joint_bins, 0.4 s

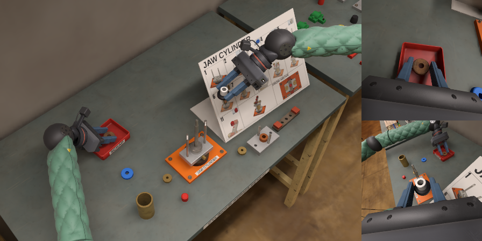R joints -44 112 62 119 -48 41 -25, 688 -233 1102, 36 76 -54, 90 -44 0, 37. L joints 87 23 -80 59 -52 74 -68, 990 -2 885, -13 -75 -65, -99 17 0, 39. Torso joints 456. Base. Camera 257 503 2060, 39 -47 -79, -79 -61 -2

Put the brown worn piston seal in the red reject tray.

128 128 128 128 128 128 128 64 129 128 128 128 128 129 129 124 128 128 128 128
